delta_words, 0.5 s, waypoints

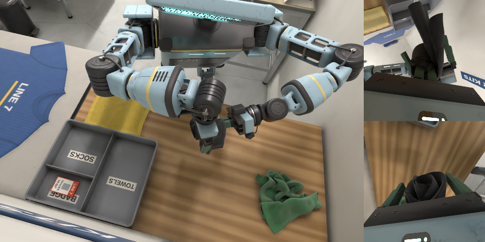R 88 653 295, 0 100 0, -24 0 97, 105. L 120 627 309, -96 13 -23, 11 -59 -80, 5. Base. Camera 1698, 4 89 46, 100 -5 0

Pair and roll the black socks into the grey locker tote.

R up 1 tipaway 0 close 38 L right 0 tipaway 0 open 15 B500500500
